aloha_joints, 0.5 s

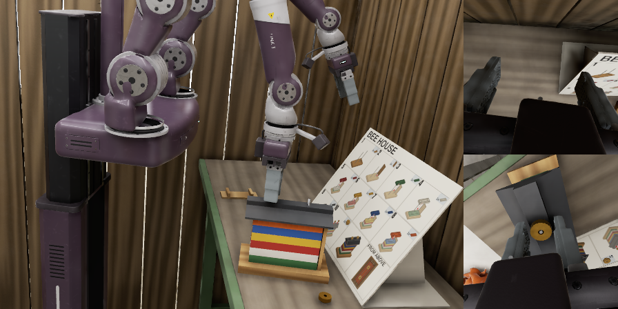R joints -3 17 24 121 0 18 -170, 357 -173 175, 0 0 -100, 13 99 0, 33. L joints 6 18 13 95 0 29 1, 551 239 328, 42 4 -91, 11 -99 0, 94. Torso joints 822. Base. Camera 321 -1108 555, -6 95 -31, 99 9 9
[0.100, 0.307, 0.235, 1.664, -0.006, 0.500, 0.017, 1.00, -0.052, 0.291, 0.424, 2.104, 0.003, 0.316, -2.960, 0.35, 0.822, 0.000, 0.000, 0.000]

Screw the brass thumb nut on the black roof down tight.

[0.100, 0.307, 0.235, 1.664, -0.006, 0.500, 0.017, 1.00, -0.051, 0.287, 0.427, 2.109, 0.004, 0.305, -2.961, 0.00, 0.822, 0.000, 0.000, 0.000]
